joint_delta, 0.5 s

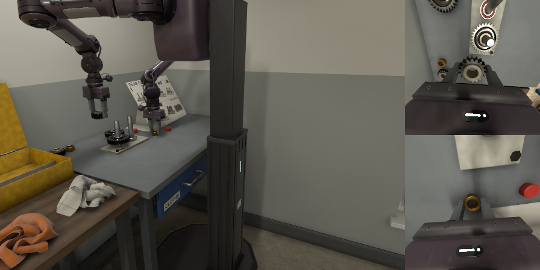R joints 63 34 -111 96 -56 -26 59, 354 -134 821, 0 0 -100, 100 -1 0, 37. L joints 86 37 -109 104 -70 -8 66, 431 145 971, 0 0 -100, -100 0 0, 60. Torso joints 874. Base. Camera -457 893 1237, 43 -84 -32, -89 -45 -1

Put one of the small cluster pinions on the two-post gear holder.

R498499499497503500498490 L474356524486474483631490 T502 B500500500
